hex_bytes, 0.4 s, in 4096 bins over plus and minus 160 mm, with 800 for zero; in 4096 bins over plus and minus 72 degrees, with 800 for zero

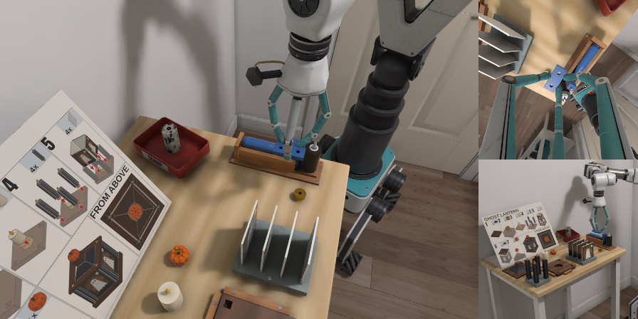R 99 479 432, -1 100 -4, 30 4 95, 27, tips 0 -24 199, 15 10 198, -14 10 198. Base. Camera 598, 0 77 64, 100 0 0

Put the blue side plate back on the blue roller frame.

6F59F481C7F47FD800EE9800800800800800800800800800800800800
